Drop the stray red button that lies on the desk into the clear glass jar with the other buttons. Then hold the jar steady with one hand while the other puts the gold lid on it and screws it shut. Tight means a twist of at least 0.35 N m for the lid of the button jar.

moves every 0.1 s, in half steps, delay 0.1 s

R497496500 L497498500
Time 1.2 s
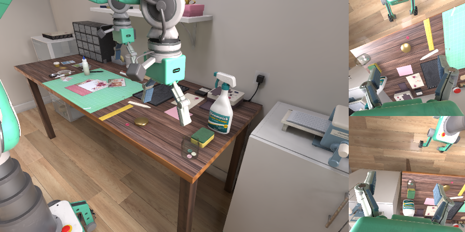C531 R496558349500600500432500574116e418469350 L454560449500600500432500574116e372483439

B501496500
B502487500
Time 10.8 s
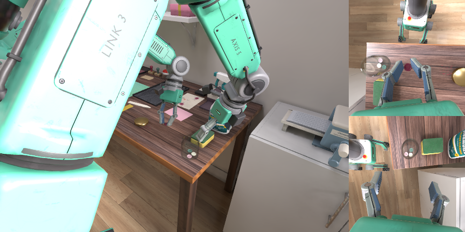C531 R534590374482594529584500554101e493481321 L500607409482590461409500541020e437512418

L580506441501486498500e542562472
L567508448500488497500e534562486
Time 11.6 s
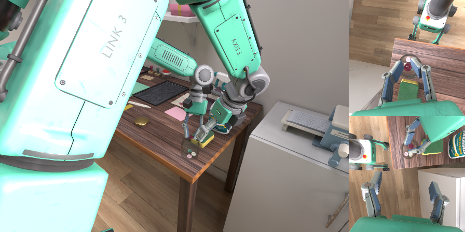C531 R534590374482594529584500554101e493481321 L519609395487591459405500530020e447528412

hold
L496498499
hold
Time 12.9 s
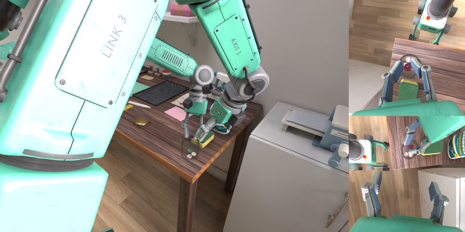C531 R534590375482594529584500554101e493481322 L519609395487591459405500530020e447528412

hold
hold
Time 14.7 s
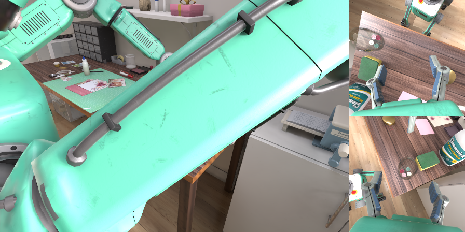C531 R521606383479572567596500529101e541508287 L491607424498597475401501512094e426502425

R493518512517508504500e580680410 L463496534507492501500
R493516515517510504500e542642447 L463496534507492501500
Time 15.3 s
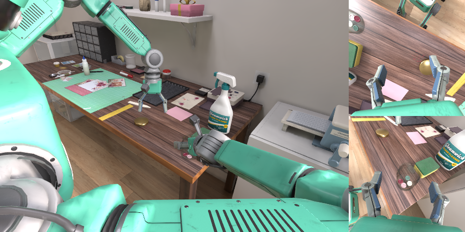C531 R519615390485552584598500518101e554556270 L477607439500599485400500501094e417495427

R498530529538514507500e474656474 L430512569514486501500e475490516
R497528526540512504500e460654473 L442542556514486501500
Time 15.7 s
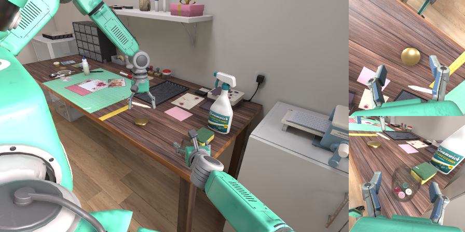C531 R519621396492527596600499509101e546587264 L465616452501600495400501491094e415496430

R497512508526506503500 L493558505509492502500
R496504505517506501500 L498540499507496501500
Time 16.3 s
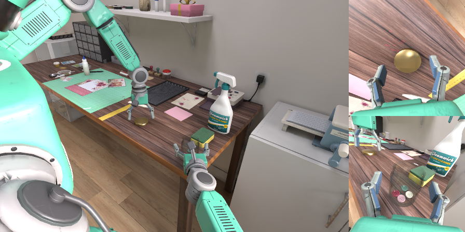C531 R519624397496513599600500505101e536604261 L464627452500600500401500487094e422501429

hold
hold
R496496505 L496512502
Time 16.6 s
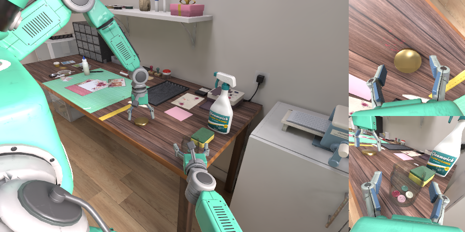C531 R519623397496513599600500505101e536605261 L464627452500600500401500487094e422502429

R495496506 L495524503
R495496506 L495524503
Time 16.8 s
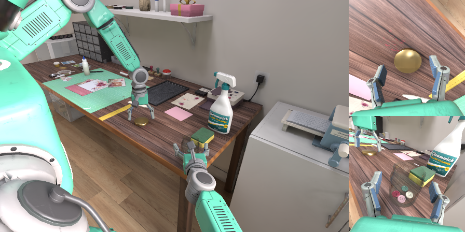C531 R519623397496513599600500505101e536605261 L464628452500600500401500487094e423503430

L498514503
hold
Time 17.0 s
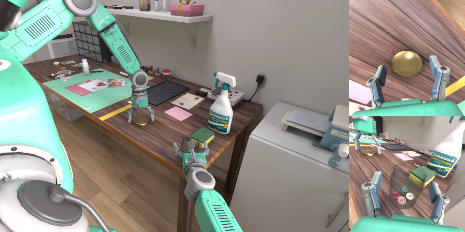C531 R519623398496513599600500505101e536605262 L464631453500600500401500487094e424505431

hold
R498498499500500500460 L497496500500500500460
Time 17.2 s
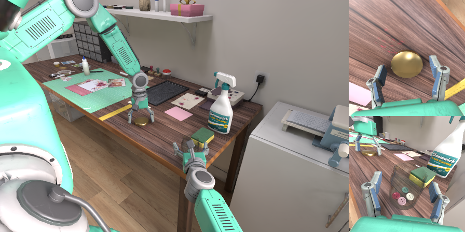C531 R519623398496513599600500505101e536605262 L464632453500600500401500487094e424505431

R498498499500500500460 L497498500500500500460
R497496500501500498460 L498498499500500500460
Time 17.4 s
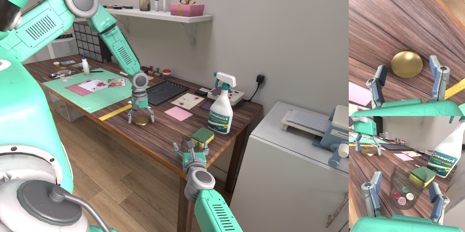C531 R519623398495513599600500505101e536605262 L464632453500600500401500487094e424505431

R497496500 L498498499500500500460
R497496500500500500460 L497496500500500500460
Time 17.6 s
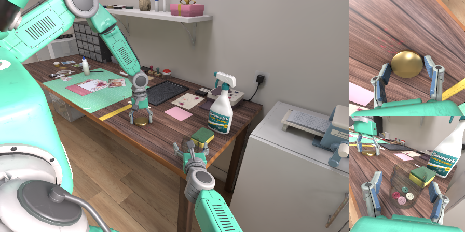C531 R519623398496512599600500505094e536605261 L464632453500600500401500487067e424506431

R500496500500500500460 L497496500500500500490
R498496499500500500490 L497498500500500500490
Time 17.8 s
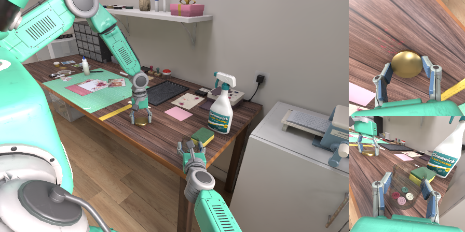C531 R519623398495512599600500505067e536605262 L464632453500600500401500487067e424505431

R497496500500500500490 L498498499500500500490
R497496500500500500490
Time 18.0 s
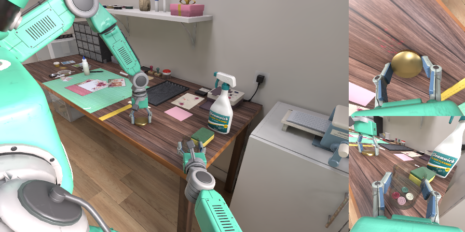C531 R519623398495512599600500505067e536605261 L464632453500600500401500487067e424506431

hold
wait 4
Le493506515
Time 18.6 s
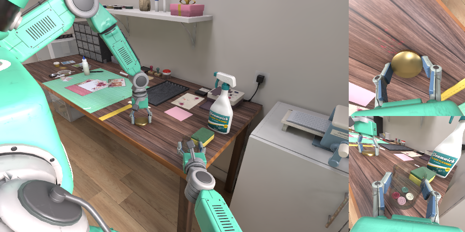C531 R519623398495512599600500505067e536605261 L464632453500600500401500487067e424506431

Le481508531
Le472512539
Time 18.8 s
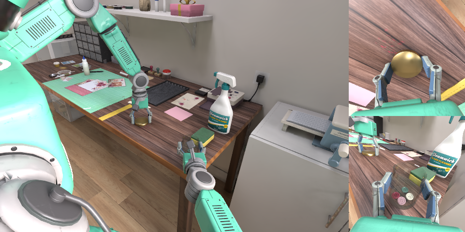C531 R519623398495512599600500505067e536605261 L464632453500600500401500487067e422506433

Le468516543
Le467520545
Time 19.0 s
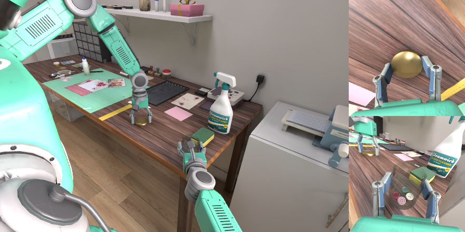C531 R519623398495512599600500505067e536605261 L464632453500600500401500487067e419507437

Le464522545
Le463526547
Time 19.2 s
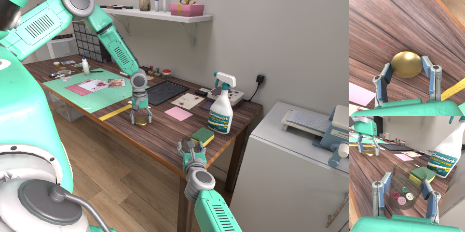C531 R519623398495512599600500505067e536605261 L464632453500600500401500487067e417508440

Le460530547
Le459536549
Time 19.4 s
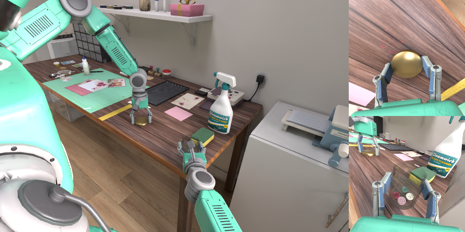C531 R519623398495512599600500505067e536605261 L464632453500600500401500487067e411511447

Le456542549
L498492499e463536540
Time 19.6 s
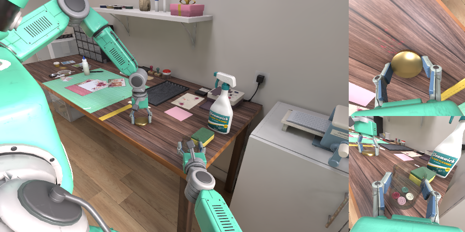C531 R519623398495512599600500505067e536605261 L464632453500600500401500487067e406515452

L502478494500498500500e477514520
L510454487500494500500
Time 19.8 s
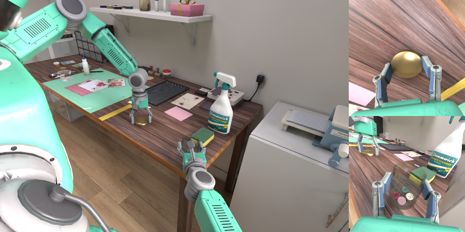C531 R519623398495512599600500505067e536605261 L464631453500600500401500487067e403517454

L519428479500484500500
L528412468500476500500
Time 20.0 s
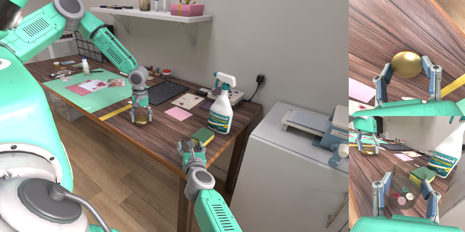C531 R519623398495512599600500505067e536605261 L466626451500600500401500484067e403512452

L539414457500474500500e513458467
L550430447500474500500e529472464
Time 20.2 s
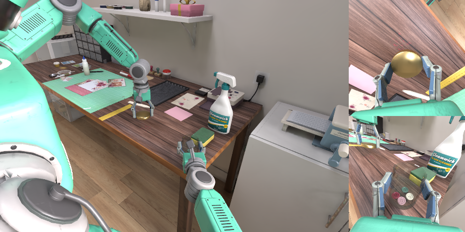C531 R519623398495512599600500505067e536605261 L469616448500600500403500474067e404507449

L560454438500474500500e548484459
L568472431500474500500e562494455
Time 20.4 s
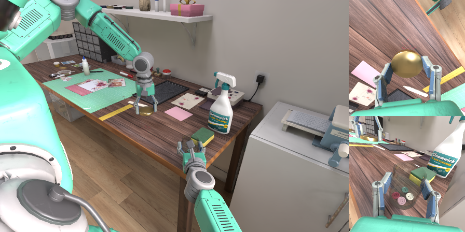C531 R519623398495512599600500505067e536605261 L473611444500600500406500467067e405505447

L570488428498472499500e570504451
L571496426498472499500e570512448
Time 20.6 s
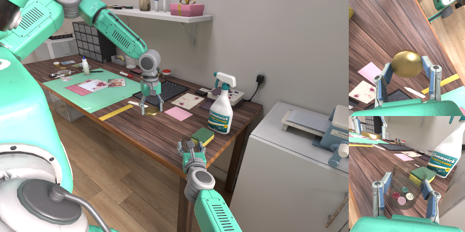C531 R519623398495512599600500505067e536605261 L483608434500600500410500456067e415504438

L570498428500474500500e568516447
L569496427501474498500e566520446
